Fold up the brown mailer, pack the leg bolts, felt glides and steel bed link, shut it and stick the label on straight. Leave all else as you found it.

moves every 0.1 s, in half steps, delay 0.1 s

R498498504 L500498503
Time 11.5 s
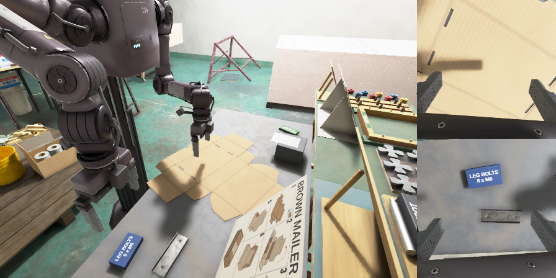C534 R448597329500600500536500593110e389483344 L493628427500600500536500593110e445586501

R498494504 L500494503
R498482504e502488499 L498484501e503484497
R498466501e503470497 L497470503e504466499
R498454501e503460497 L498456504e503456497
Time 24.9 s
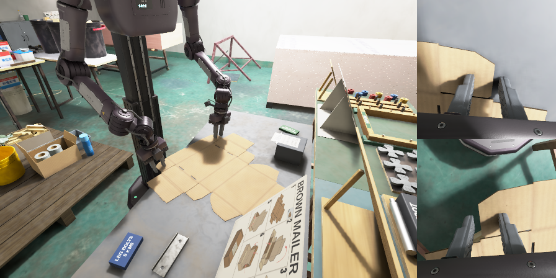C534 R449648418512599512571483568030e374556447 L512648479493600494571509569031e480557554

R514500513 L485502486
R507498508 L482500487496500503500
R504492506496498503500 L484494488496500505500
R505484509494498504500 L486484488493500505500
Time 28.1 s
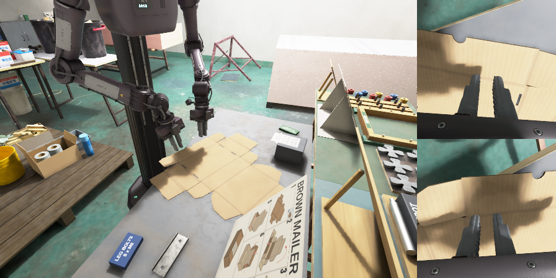C534 R465633434525597495569485571015e366553449 L495634463504597475573515567016e478555562

R474468454485502499500 L548470526499498484500
R486462446478502494504e468474447 L555462511495496478513e557480530
R509474436485502495500 L566472488495498484500e538496499
R529494423 L578494469497500496500e506516461
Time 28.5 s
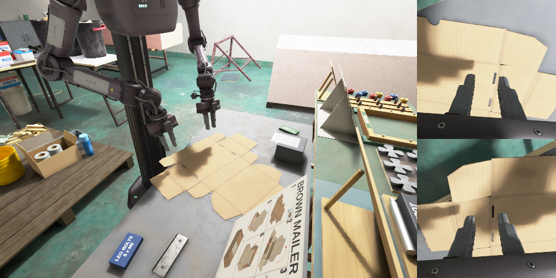C534 R461627423526595484570493571028e362550442 L506627467516595474573507568029e486552567

R538508418503500504500 L580510459503500504500e493528432
R540518419508500506500 L578518458505500507500
R541526422510500507500 L577526457508500511500
R541532426511500510503 L575532457510500512500
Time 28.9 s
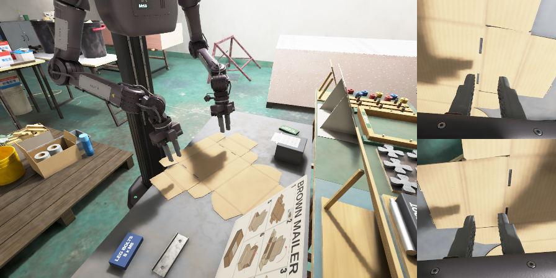C534 R470630405523596487570493571028e379556441 L524630457513596476573508568029e486558549

R542534429514500512500 L570534457512500512500
R543534430515500510500 L569534458511500514500
R543534430513498509500 L570532457511500514500
R536530435513498511503 L564530460509500513500
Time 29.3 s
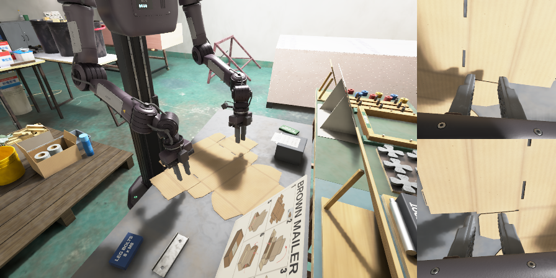C534 R479638388516599497571490570029e403554431 L540638447502599484572510569029e497556525

R520516463 L537516478505500507500
L508504497
R493498505
hold
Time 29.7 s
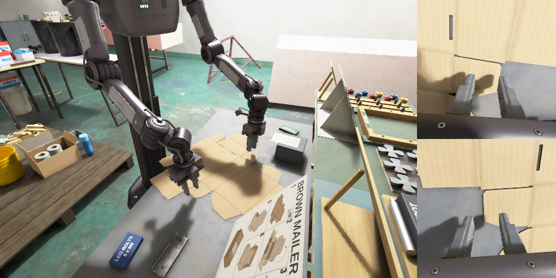C534 R484641381512599502571490570031e410551426 L547641442497599488572511569029e502552518

hold
hold
hold
R499498502
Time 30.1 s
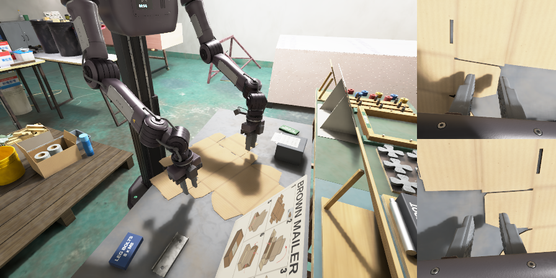C534 R483641381512599502571490570031e411551426 L547641443497599488572510569029e502552517

hold
hold
hold
R497498501 L498496504
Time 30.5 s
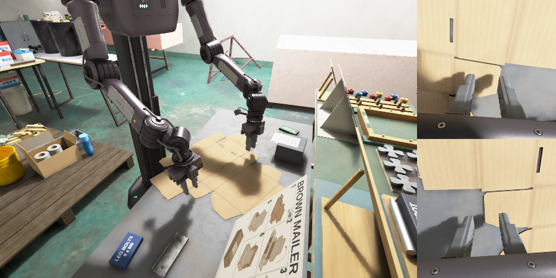C534 R483641381512599502571490570031e410551426 L547641443498599488572510569029e502552518

R497498501 L498496504
hold
hold
R498460504 L497458501
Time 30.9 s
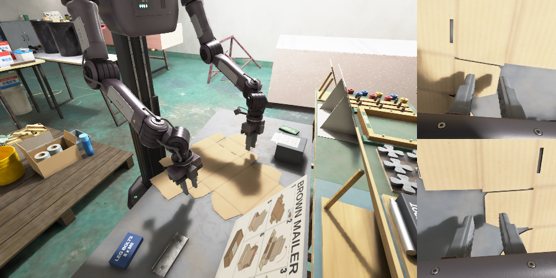C534 R483641381512599502571490570031e410551426 L547641443497599488572510569029e502552518

R500426504500500500503 L496422505
R500424509498494499500 L485420517496500498500
R501442516496482498512 L473440533495502496500
R505464531494464499500 L457468557495502493500
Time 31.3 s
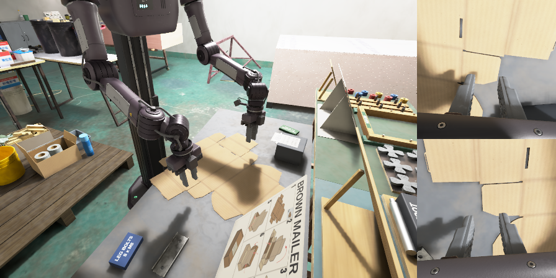C534 R483628382513599501568491573031e407553430 L545627445499599486572511569029e494556524

R511482546490450497520 L441492576491502491500
R513492551487444496500 L434500585487502489500
R512496553487442496511 L433500587487502489500
R512498553487442496500 L431500586489504490500
